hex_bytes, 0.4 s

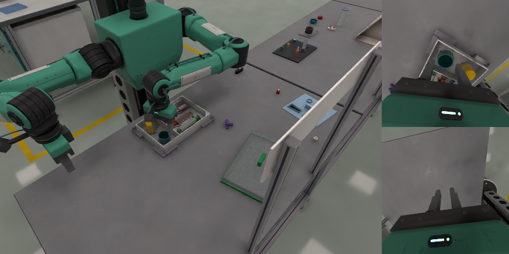R -360 565 422, 0 100 0, -70 0 71, 23. L -123 682 661, 0 100 0, -90 0 43, 53. Base. Camera 749, -2 71 70, 100 3 0

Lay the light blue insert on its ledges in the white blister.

800800800800800800C986A96736ED7FC7FC71AB1D800800800
